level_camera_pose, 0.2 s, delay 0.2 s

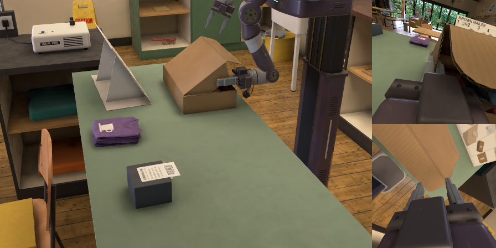R 120 565 1995, -40 91 -11, -91 -38 18, 57. L 126 693 1683, -96 1 -29, -29 -5 96, 7. Base. Camera 815, 0 47 89, 100 1 0
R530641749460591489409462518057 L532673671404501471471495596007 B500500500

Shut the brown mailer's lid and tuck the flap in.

R532642735467594491406467493060 L532673671404501471471495595005
